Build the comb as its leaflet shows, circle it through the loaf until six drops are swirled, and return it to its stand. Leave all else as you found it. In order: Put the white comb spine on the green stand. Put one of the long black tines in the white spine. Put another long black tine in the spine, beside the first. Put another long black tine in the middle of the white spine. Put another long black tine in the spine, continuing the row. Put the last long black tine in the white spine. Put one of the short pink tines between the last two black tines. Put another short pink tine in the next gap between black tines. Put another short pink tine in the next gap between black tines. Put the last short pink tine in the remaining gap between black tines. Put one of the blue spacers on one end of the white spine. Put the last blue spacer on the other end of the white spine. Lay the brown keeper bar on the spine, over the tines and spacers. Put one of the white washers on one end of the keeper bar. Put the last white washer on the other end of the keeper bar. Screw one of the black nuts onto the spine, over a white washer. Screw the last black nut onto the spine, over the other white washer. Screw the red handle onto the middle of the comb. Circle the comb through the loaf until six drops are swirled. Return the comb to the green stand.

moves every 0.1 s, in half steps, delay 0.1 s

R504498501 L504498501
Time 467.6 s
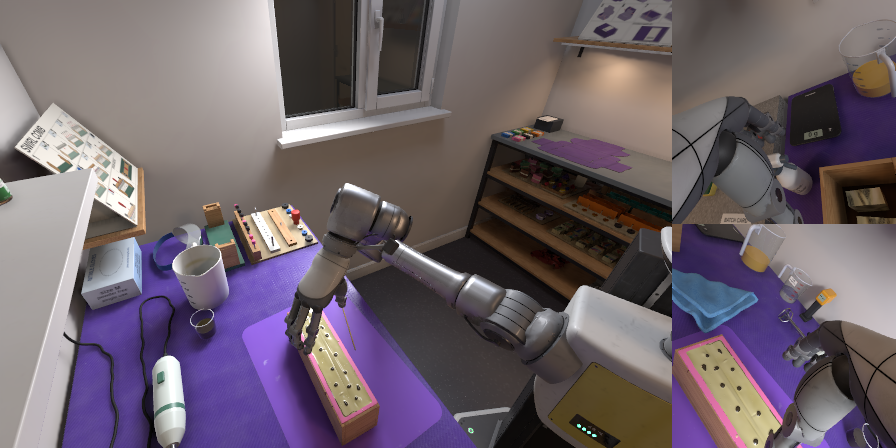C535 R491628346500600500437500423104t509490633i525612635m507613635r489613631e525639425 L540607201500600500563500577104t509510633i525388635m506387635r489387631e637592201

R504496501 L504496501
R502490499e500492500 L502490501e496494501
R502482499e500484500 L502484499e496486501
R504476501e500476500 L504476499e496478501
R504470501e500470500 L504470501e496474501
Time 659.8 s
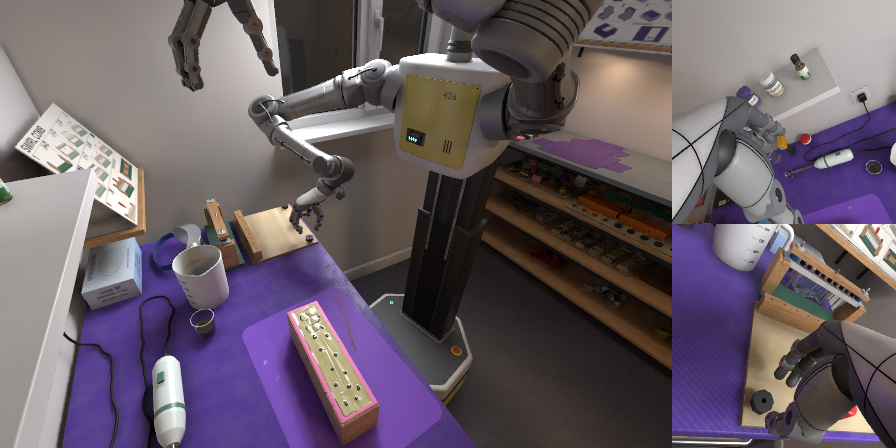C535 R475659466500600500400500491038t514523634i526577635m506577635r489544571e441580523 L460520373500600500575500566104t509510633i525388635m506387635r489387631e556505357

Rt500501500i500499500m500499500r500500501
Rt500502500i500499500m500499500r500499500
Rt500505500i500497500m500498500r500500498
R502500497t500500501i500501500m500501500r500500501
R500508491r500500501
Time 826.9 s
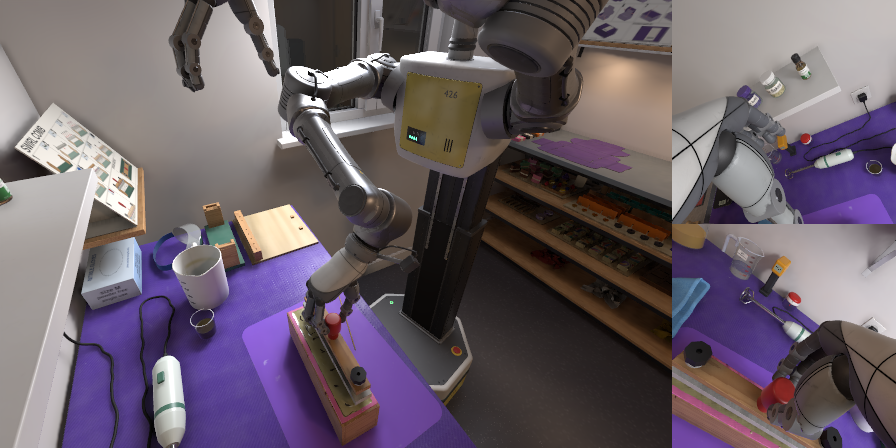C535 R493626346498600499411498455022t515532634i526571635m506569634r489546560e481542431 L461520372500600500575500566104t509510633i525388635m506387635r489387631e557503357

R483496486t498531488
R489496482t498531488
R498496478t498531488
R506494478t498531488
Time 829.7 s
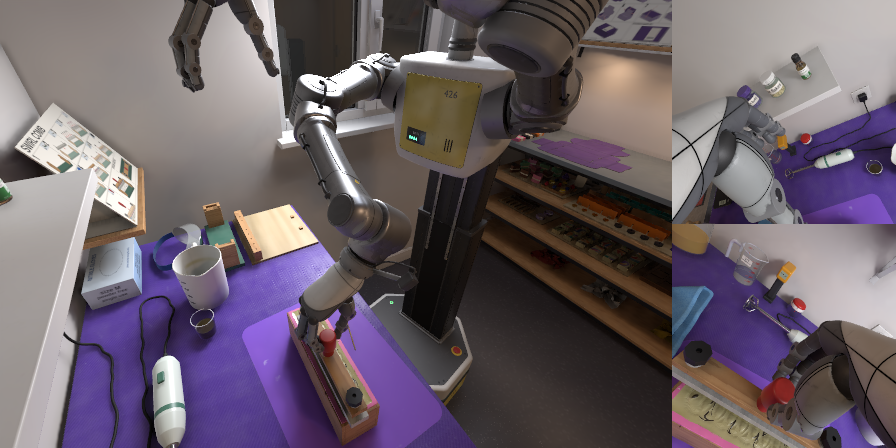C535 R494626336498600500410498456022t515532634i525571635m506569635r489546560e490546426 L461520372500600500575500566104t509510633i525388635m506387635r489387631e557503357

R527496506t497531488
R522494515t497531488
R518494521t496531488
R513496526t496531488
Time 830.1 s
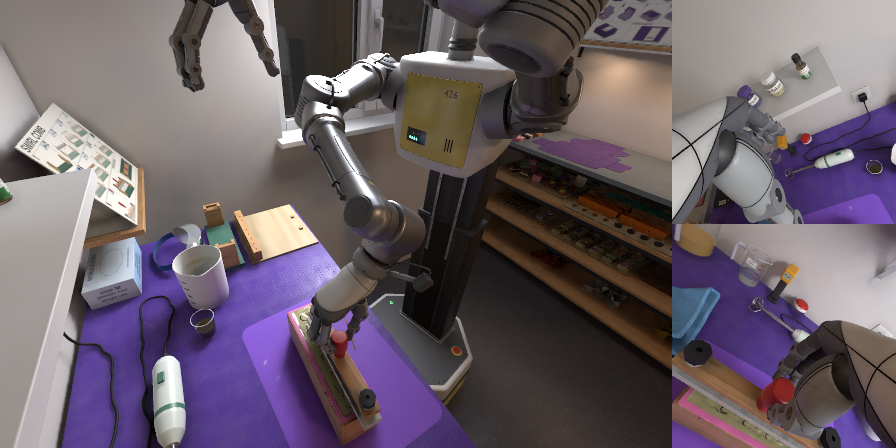C535 R499626337498600499410498456022t515532634i525571635m506569635r489546560e491545425 L461520372500600500575500566104t509510633i525388635m506387635r489387631e557503357

R507496529t496531488
R498496529t496531488
R490496526t496531488
R483496522t496531488
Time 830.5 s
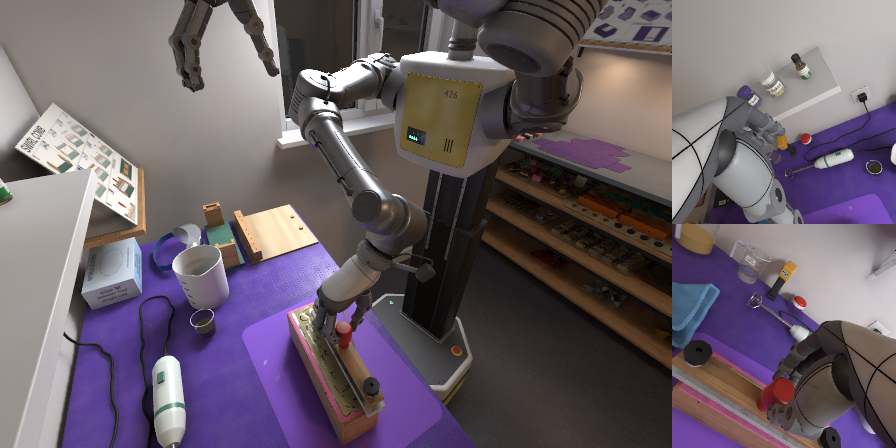C535 R499626342498600499411497455022t515532634i525571635m506569635r489546560e486543427 L461520372500600500575500566104t509510633i525388635m506387635r489387631e557503357

R480496516t496531488
R476496510t496531488
R477496501t496531488
R476494493t496531488
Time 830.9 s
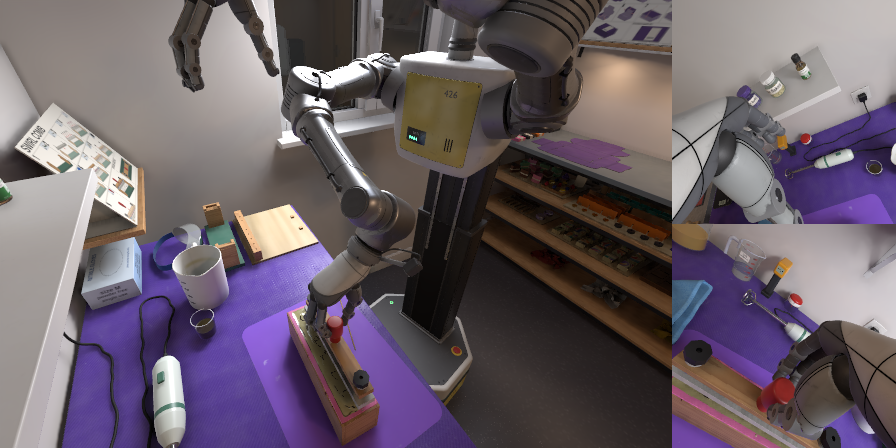C535 R495626345498600499410498455022t515532634i525571635m506569635r489546560e483542429 L461520372500600500575500566104t509510633i525388635m506387635r489387631e557503357

R481494485t496531488
R487496481t496531488
R497496480t496531488
R505496480t496531488
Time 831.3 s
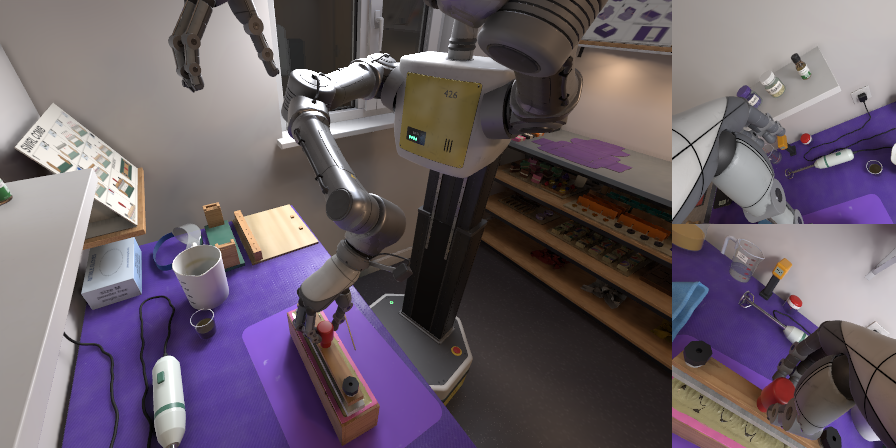C535 R491626340498600500410498456022t515532634i525571635m506569635r489546560e485544428 L461520372500600500575500566104t509510633i525388635m506387635r489387631e557503357

R511494481t496531488
R520494486t496531488
R523494492t496531488
R524496498t496531488
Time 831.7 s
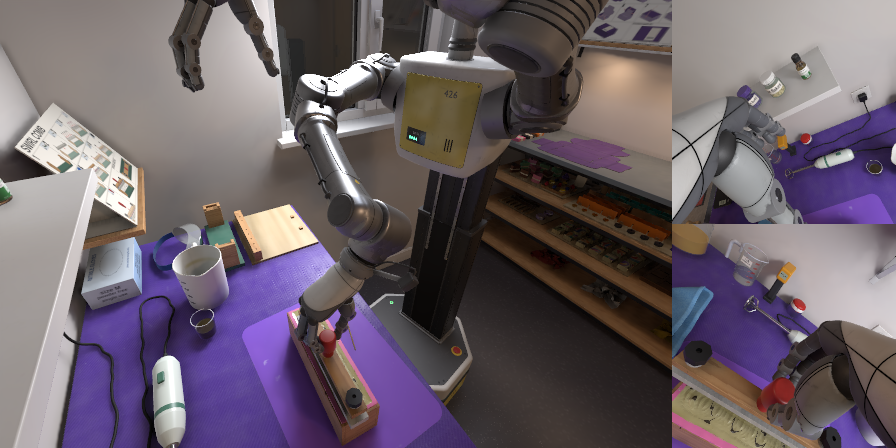C535 R494626336498600500410498455022t515532634i525571635m506569635r489546560e490546425 L461520372500600500575500566104t509510633i525388635m506387635r489387631e557503357

R513496501t496531488
Rt495531488
Rt495531488
Rt495531488
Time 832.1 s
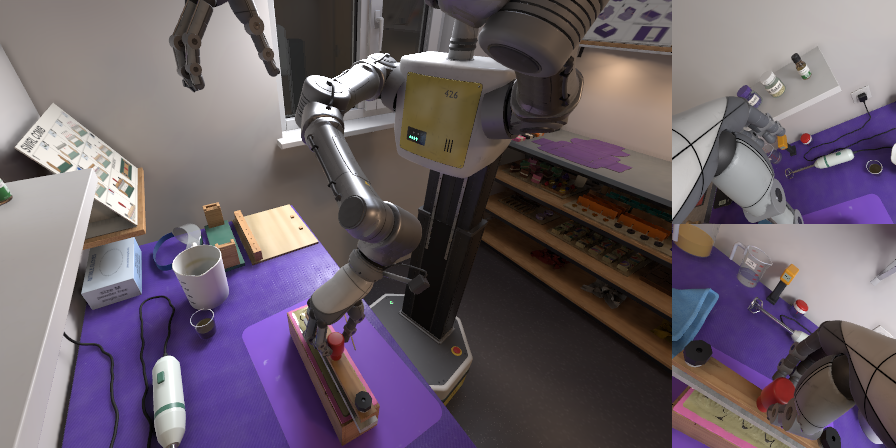C535 R496626335498600499410498456022t515532634i525571635m506569635r489546560e491546425 L461520372500600500575500566104t509510633i525388635m506387635r489387631e557503357

Rt495531488
Rt495531488
R508494509t495531488
R517494514t495531488
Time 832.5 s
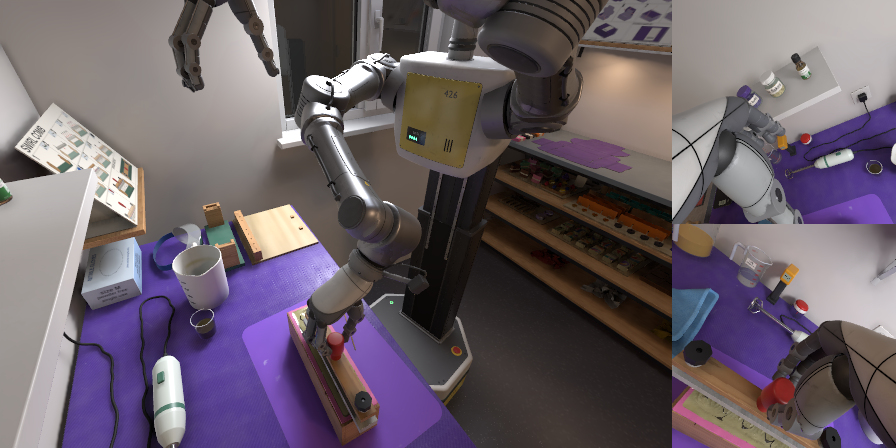C535 R497626336498600499410498455022t515532634i525571635m506569635r489546560e491545425 L461520372500600500575500566104t509510633i525388635m506387635r489387631e557503357

R519496520t495531488
R516496525t495531488
R509496528t495531488
R501496531t495531488e478502511 Le495504502
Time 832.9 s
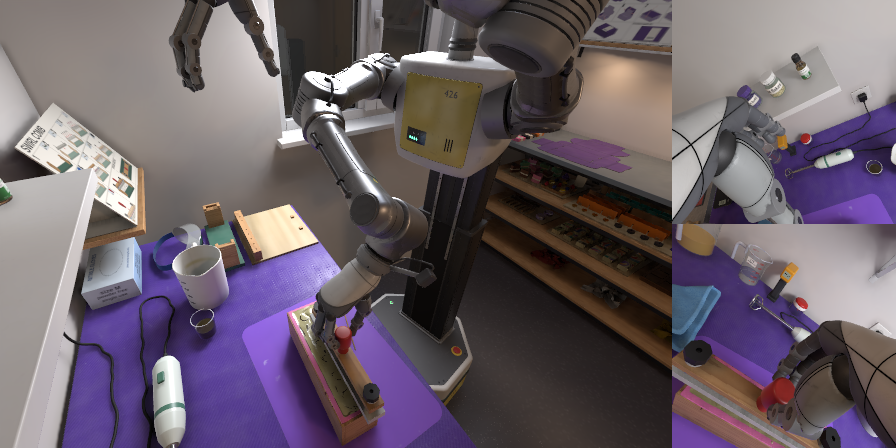C535 R500626340498600499411497455022t515531634i525571635m506569635r489546560e489543426 L461520372500600500575500566104t509510633i525388635m506387635r489387631e557503357

R492496530t495531488
R485496526t495531488
R479496520t495531488
R476494514t495531488
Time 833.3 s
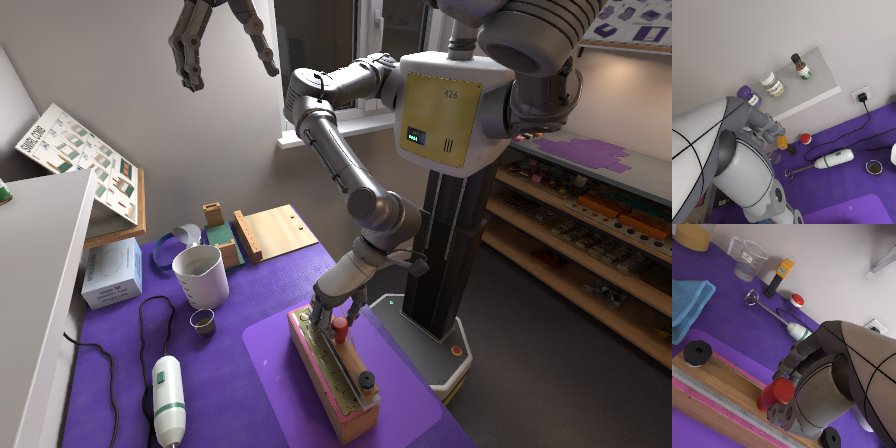C535 R497626345498600499410498456022t515531634i525571635m506569635r489546560e484543429 L461520372500600500575500566104t509510633i525388635m506387635r489387631e557503357

R476494505t495531488
R476496498t495531488
R477496492t495531488
R483496486t494531488
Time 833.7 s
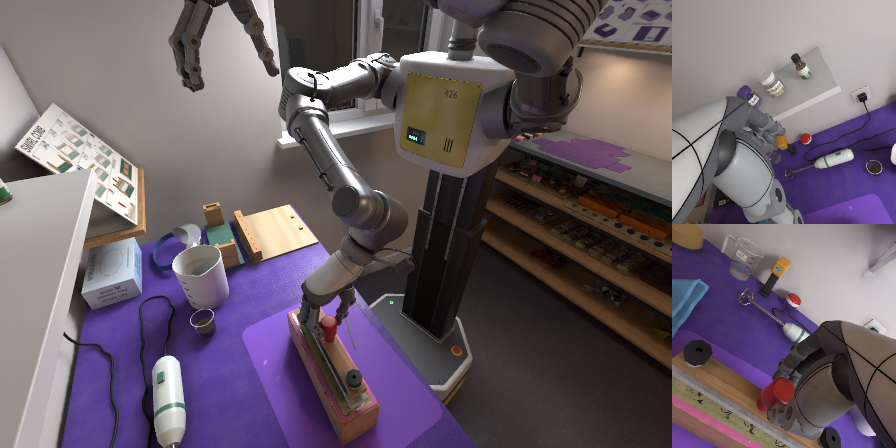C535 R492626344498600499410498455022t515531634i525571635m506569635r489546560e482543430 L461520372500600500575500566104t509510633i525388635m506387635r489387631e557503357

R492496482t494531488
R500496479t494531488
R504486484t494531488
R503472495t494531488
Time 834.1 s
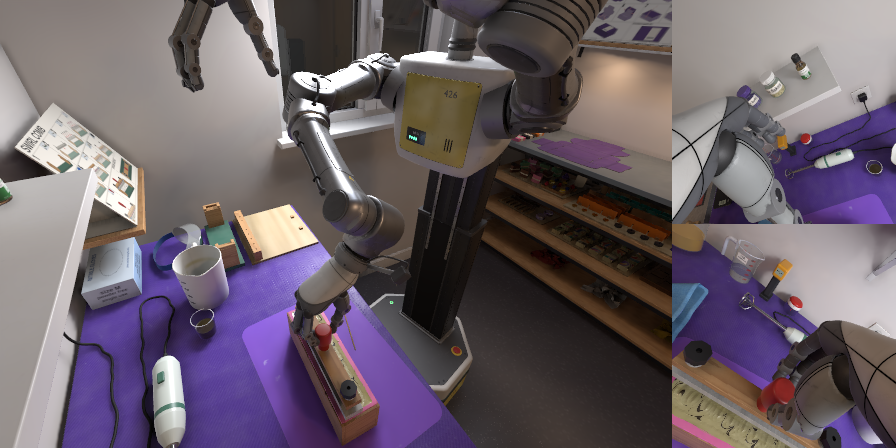C535 R491626339498600499410498456022t515531634i525571635m506569635r489546560e485544428 L461520372500600500575500566104t509510633i525388635m506387635r489387631e557503357

R501460503t494531488
R500458504t494531488
R500458504t494531488
R502460505t494531488
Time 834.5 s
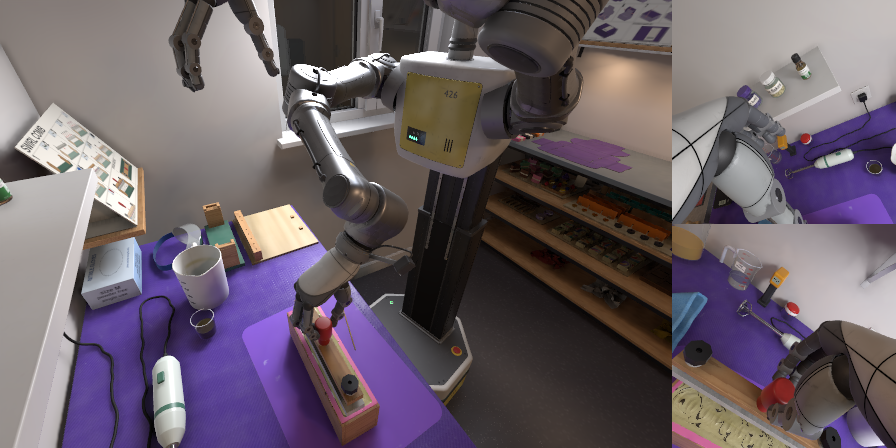C535 R491618339498600499411498455022t515531634i525571635m506569635r489546560e484540429 L461520372500600500575500566104t509510633i525388635m506387635r489387631e557503357

R503460504t494531488
R501460503t494531488
R500470504t494531488
Rt494530488
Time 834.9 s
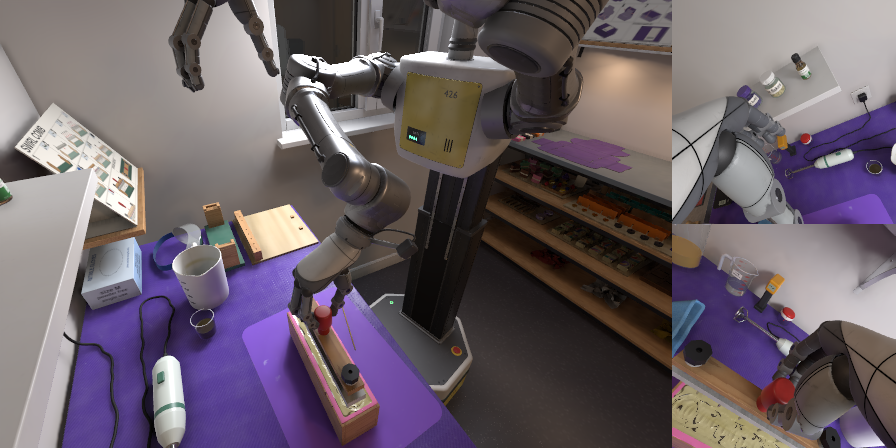C535 R491611339498600499410498456022t515531634i525571635m506569635r489546560e484535430 L461520372500600500575500566104t509510633i525388635m506387635r489387631e557503357

Rt494530488
Rt494531488
Rt494531488
R495486513t494531488
R484472528t494531488
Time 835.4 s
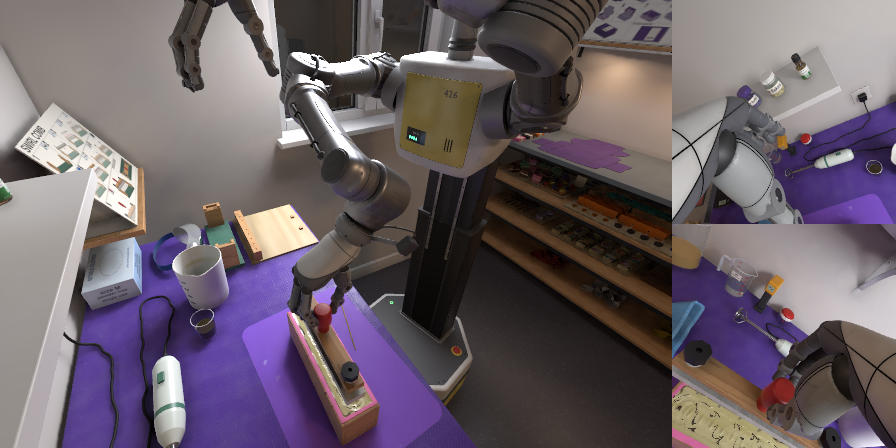C535 R491611339498600499411498455022t515531634i525571635m506569635r489546560e483534430 L461520372500600500575500566104t509510633i525388635m506387635r489387631e557503357

R464472551t494531488
R448484576t493531488
R436494590t493531488
R434498593t493531488
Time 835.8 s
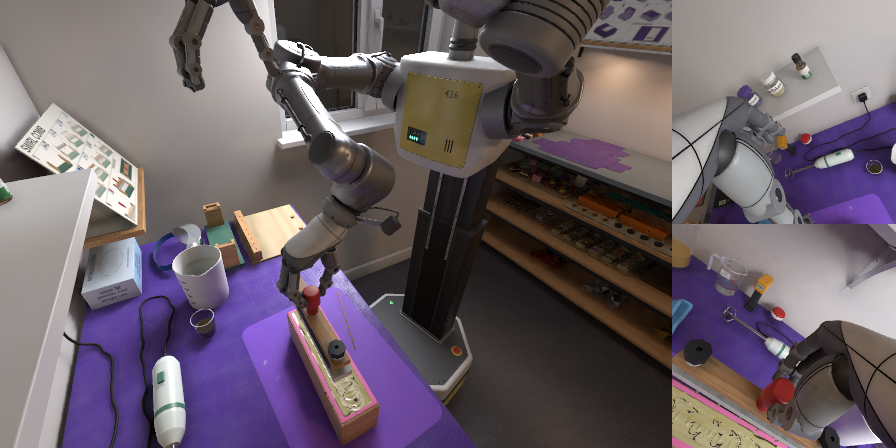C535 R482607351498600498411497455022t515531634i525570635m506569635r489546560e470528442 L461520372500600500575500566104t509510633i525388635m506387635r489387631e557503357

R434498593t493530488
R436496593t493530488
R437496591t493531488
R437496591t493531488
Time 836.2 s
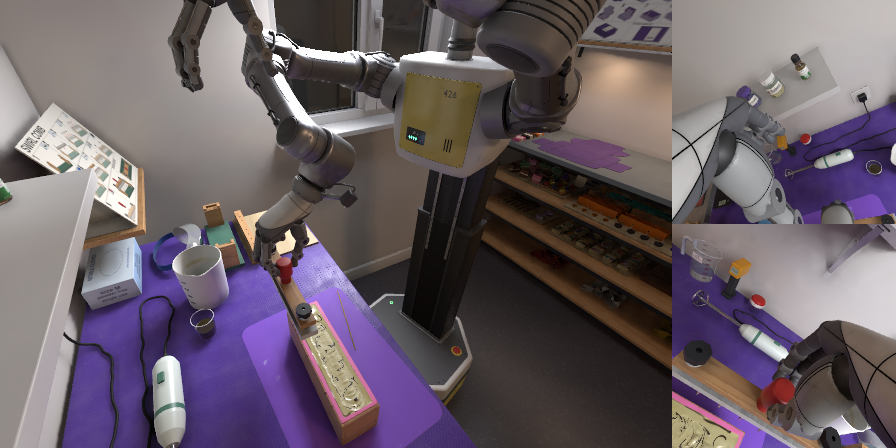C535 R468607371498600498411497455022t515531634i525570635m506569635r489546560e455524459 L461520372500600500575500566104t509510633i525388635m506387635r489387631e557503357

R435496592502500501500t493531488
R435496592t493531488
R437498591t493531488
R437496591500500500500t493531488
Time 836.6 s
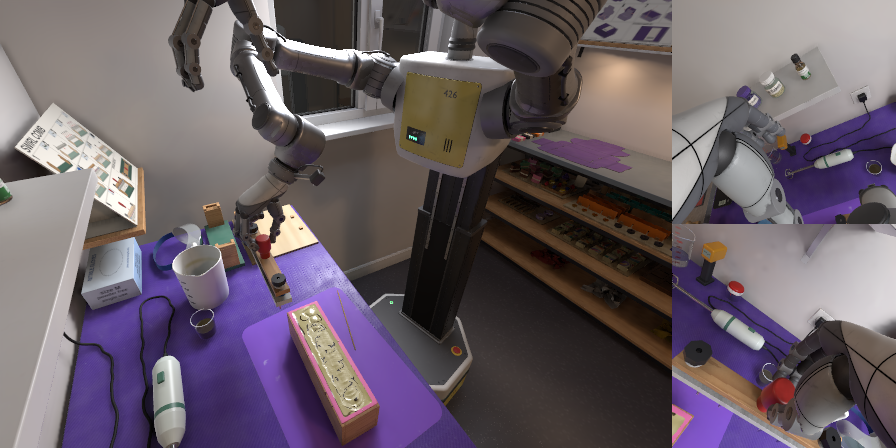C535 R453607390497600498411497455022t515531634i525570635m506569635r489546560e446522479 L460520373500600500575500566104t509510633i525388635m506387635r489387631e557503357

R437496591t493531488
R438496589t493531488
R438496589t493531488
R438496589501502503500t493531488
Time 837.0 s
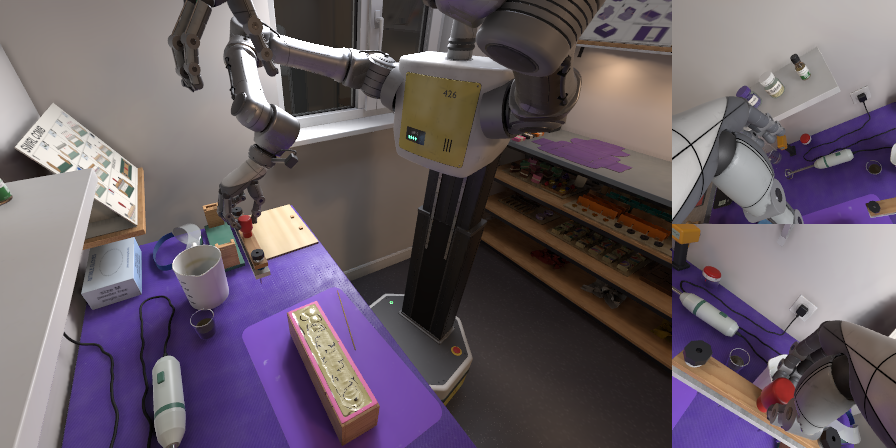C535 R439607410497600498411497455022t515531634i525570635m506569635r489546560e441521502 L460520373500600500575500566104t509510633i525388635m506387635r489387631e557503357

R439496587t493531488
R437496586t493531488
R439496587t493530488
R438496589t493530488e512500589
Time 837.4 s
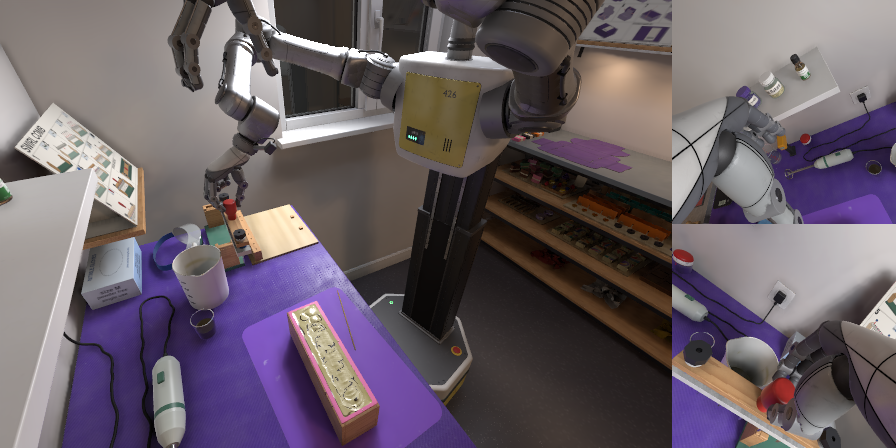C535 R424607429496600498410496456022t515531634i525570635m506569635r489546560e441521524 L460520373500600500575500566104t509510633i525388635m506387635r489387631e557503357

R438496589t493531488e516498582
R439494587t492531488e519502577
R440494586t492531488e521504574
R439496587499500502500t492531488e522508567
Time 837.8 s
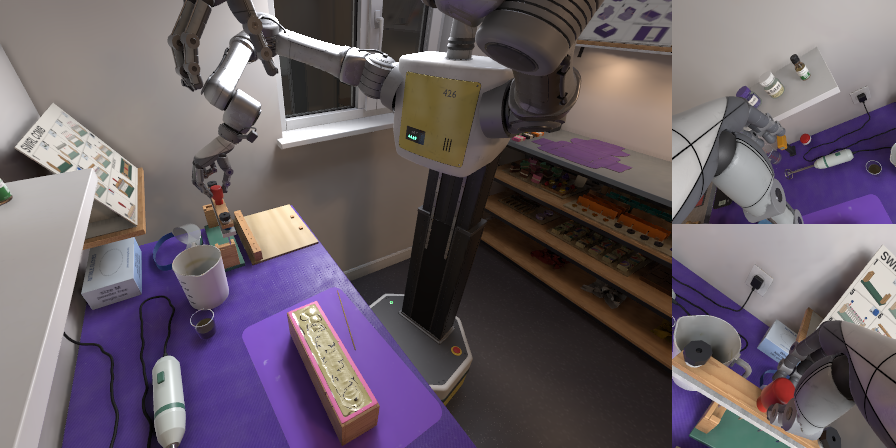C535 R410607448497600498410496456022t515531634i525570635m506569635r489546560e445521542 L460520373500600500575500566104t509510633i525388635m506387635r489387631e557503357

R452522569t492531488e512514544
R474560543t492531488e496524507
R490576517t492531488e485530482
R499566502t492531488e483528477
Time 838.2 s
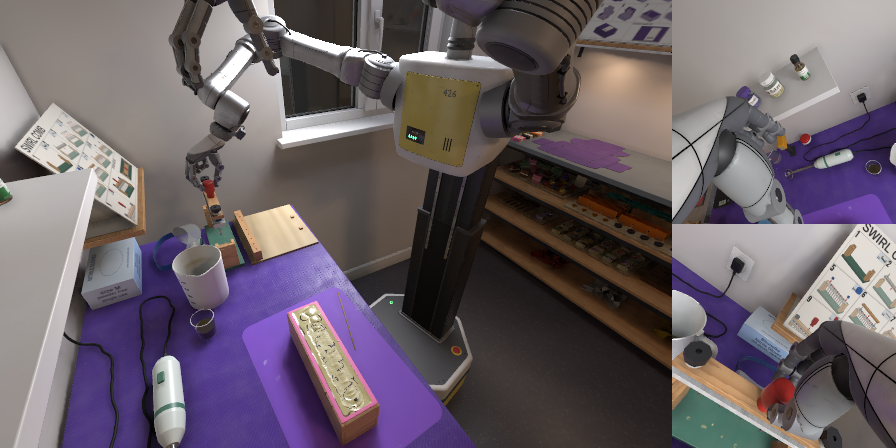C535 R401616461496600498411496456022t515531634i525570635m506569635r489547560e446525547 L460520373500600500575500566104t509510633i525388635m506387635r489387631e557504356

R505542498t492531488
R506514501t492531488
Rt492531488
Rt492531488
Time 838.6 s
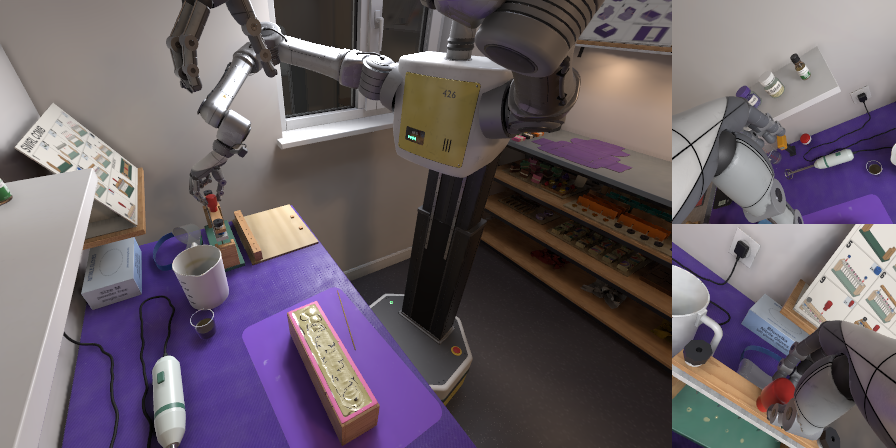C535 R400624461496600498410496456022t515531634i525570635m506569635r489547560e445528546 L460520372500600500575500566104t509510633i525388635m506387635r489387631e557503356

Rt492531488
Rt492531488
Rt492531488
R505496496t492530488
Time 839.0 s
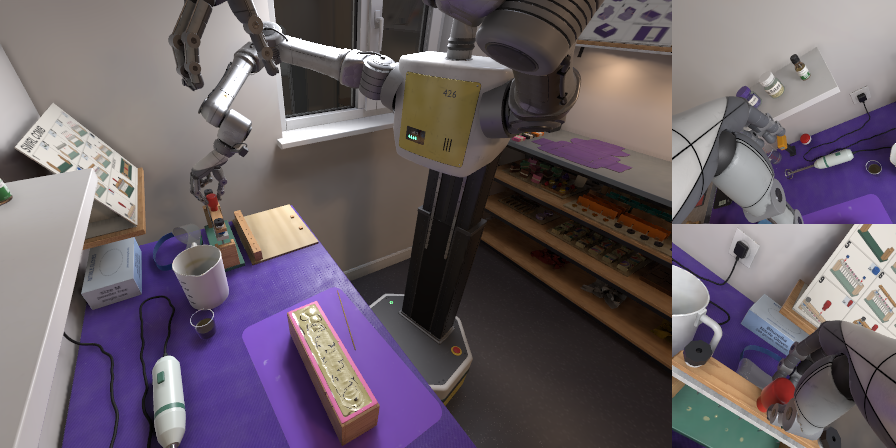C535 R401624461496600498410495456022t515531634i525570635m506569635r489547560e445528546 L460520373500600500575500566104t509510633i525388635m506387635r489387631e557503357

R506496494t492530488
Rt492531488
R504494500t492531488
Rt492531488
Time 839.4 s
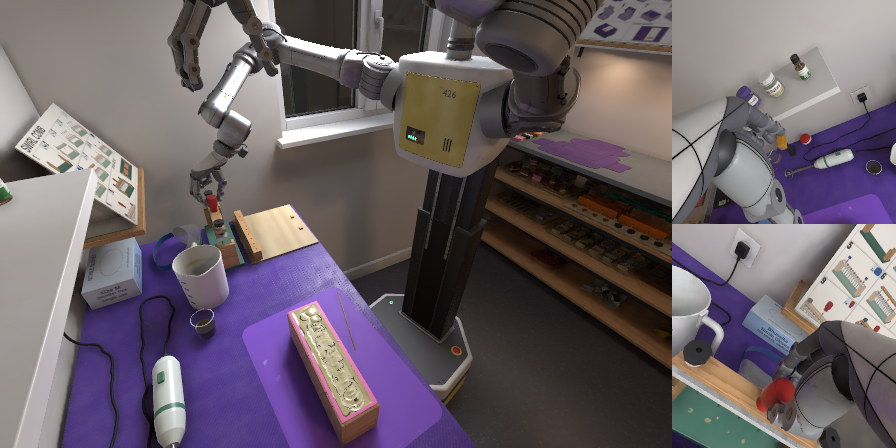C535 R401624461496600498410495456022t515531634i525570635m506569635r489547560e445528545 L460520373500600500575500566104t509510633i525388635m506387635r489387631e557503356

Rt491531488
Rt491531488
Rt491531488
R504498497503498499500t491531488
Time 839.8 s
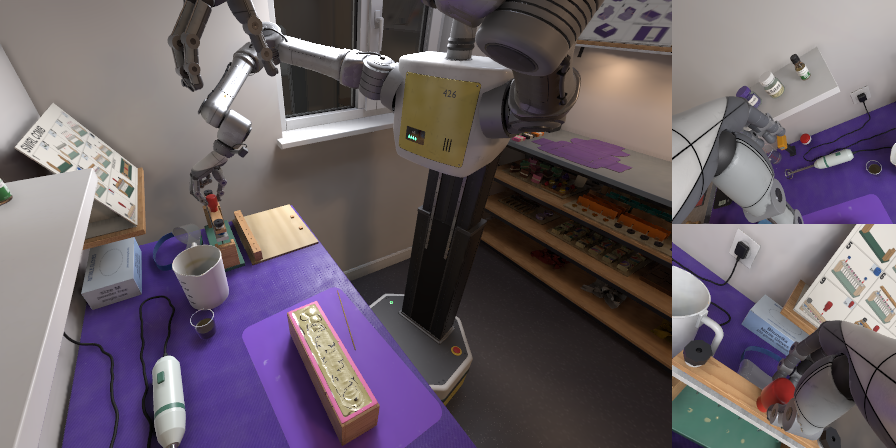C535 R401624461496600498410495456022t515531634i525570635m506569635r489547560e445528545 L460520373500600500575500566104t509510633i525388635m506387635r489387631e557503357

R502500497505498496500t491531488
R502502497505498496500t491531488
R503506499t491531488
R504508500t491531488
